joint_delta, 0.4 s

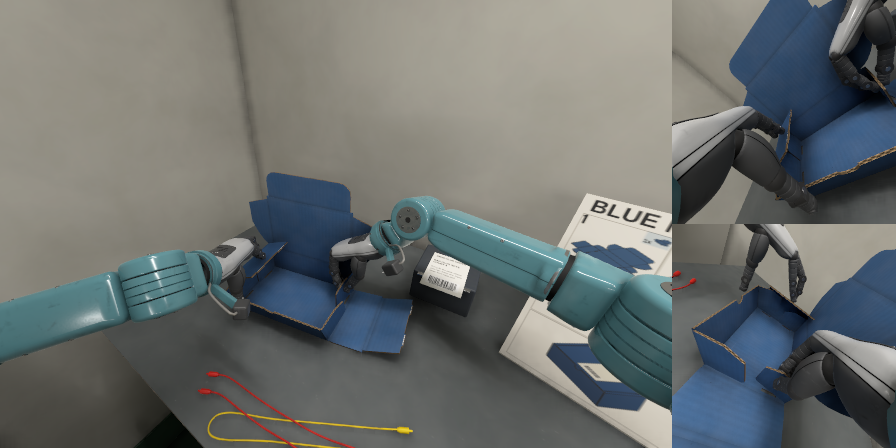R joints 97 11 -83 64 96 -53 -16, 625 49 845, -6 9 -99, 43 90 6, 0, tips 14 43 123, 19 55 125, 5 54 124. L joints 75 58 -65 127 24 -74 67, 587 231 881, 37 2 -93, -93 2 -37, 96, tips 16 12 123, 21 -102 126, 4 -106 125. Torso joints 171. Base. Head 8 31. Camera 218 12 1245, 85 11 -52, 13 -99 0

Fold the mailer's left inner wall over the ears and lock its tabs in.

R493494497487502497490500t506529484i500479490m500490495 L479522502505471549510499t500500500i501490495m500500500 B500500500
